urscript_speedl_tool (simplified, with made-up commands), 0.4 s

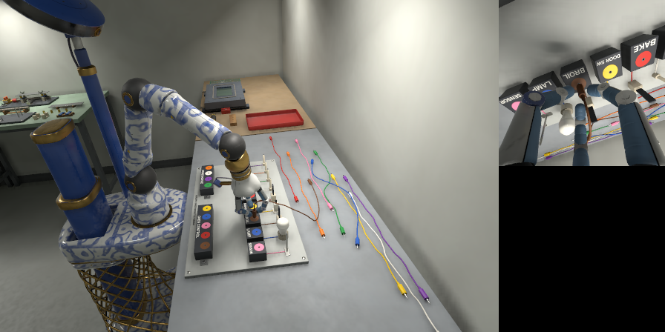R -31 614 745, 17 98 12, 69 -20 70, 25, tips 0 -22 146, 19 7 145, -18 8 144. Base. Camera 702, -4 52 85, 100 7 0

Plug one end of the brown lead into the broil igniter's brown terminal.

speedl(in_tool([-0.003, 0.008, -0.015, 0.39, 0.06, 0.00]), a=5)
rq_move(214)
set_thumb([0.000, 0.003, 0.002])
set_index([-0.003, 0.003, 0.001])
set_middle([0.001, 0.003, 0.001])
set_base([0.000, 0.000, 0.000])
